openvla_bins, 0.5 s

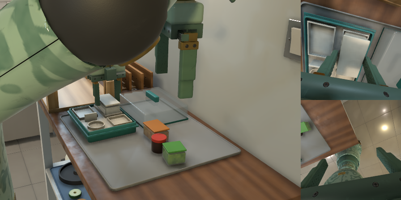R 35 -37 573, -1 93 38, 26 37 -89, 110. L -136 -1 1145, 0 93 36, 88 -17 45, 57. Base. Camera 503, 1 -93 -38

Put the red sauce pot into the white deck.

128 128 128 128 128 128 255 162 117 79 128 128 128 132 128 128 128
